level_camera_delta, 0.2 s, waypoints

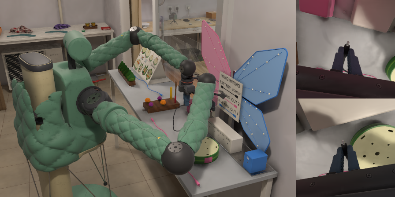R 270 746 1367, 0 100 0, 31 0 -95, 10. L 200 742 1567, 0 100 0, 32 0 -95, 11. Base. Camera 859, -1 41 91, 100 2 0

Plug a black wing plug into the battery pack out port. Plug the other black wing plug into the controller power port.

R503502498500500500490 L506503495500500499489 B500500500
